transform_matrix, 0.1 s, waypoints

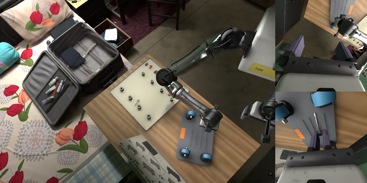R 370 -166 117, 0 0 -100, -16 99 0, 12. L 369 -18 466, 0 0 -100, 0 -100 0, 94. Base. Camera 753 -222 1299, -31 -33 -89, -48 87 -15
right matrix: -0.987 -0.161 0.001 0.370 -0.161 0.987 0.003 -0.166 -0.001 0.002 -1.000 0.117; gripper: 0.012
left matrix: 1.000 0.000 -0.001 0.369 0.000 -1.000 0.001 -0.018 -0.001 -0.001 -1.000 0.466; gripper: 0.094
base: 0.000 0.000 0.000

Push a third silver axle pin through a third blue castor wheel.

right matrix: -0.976 -0.218 0.003 0.373 -0.218 0.976 0.003 -0.138 -0.003 0.002 -1.000 0.091; gripper: 0.001
left matrix: 1.000 0.000 0.000 0.368 0.000 -1.000 0.000 -0.018 0.000 0.000 -1.000 0.465
